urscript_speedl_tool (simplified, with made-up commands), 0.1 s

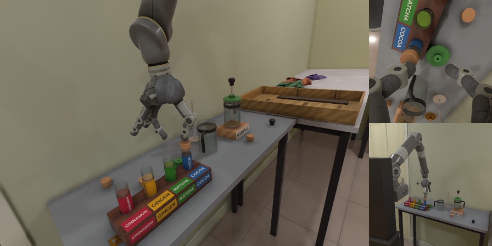R -58 229 509, 6 100 4, -90 4 43, 49, tips 0 -37 174, 30 125 157, 0 35 178, -30 123 159. Base. Camera 382, -4 36 93, 99 10 0

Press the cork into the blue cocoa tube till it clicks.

speedl(in_tool([0.000, 0.000, 0.000, 0.00, 0.00, 0.00]), a=5)
rq_move(171)
set_thumb([0.000, 0.000, 0.000])
set_index([0.000, 0.000, 0.000])
set_middle([0.000, 0.000, 0.000])
set_ring([0.000, 0.000, 0.000])
set_base([0.000, 0.000, 0.00])
